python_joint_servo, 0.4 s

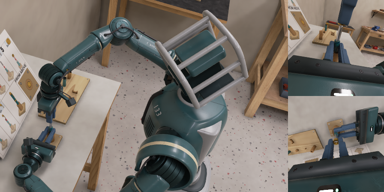R joints 111 1 -114 72 -62 76 63, 488 38 1020, -1 -1 -100, -1 100 -1, 15. L joints 34 31 -42 77 134 -63 88, 489 45 950, 1 -100 0, -100 -1 0, 14. Torso joints 418. Base. Camera 112 881 2048, 6 -73 -68, -95 -24 18
right.servo_j([1.930, 0.010, -1.990, 1.258, -1.084, 1.327, 1.098])
right.gripper.move(0.015)
left.servo_j([0.587, 0.535, -0.733, 1.351, 2.345, -1.098, 1.538])
left.gripper.move(0.014)
torso.move(0.418)
base.move(0.000, 0.000, 0.000)

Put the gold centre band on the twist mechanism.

right.servo_j([1.912, 0.008, -2.000, 1.262, -1.097, 1.308, 1.102])
right.gripper.move(0.000)
left.gripper.move(0.000)
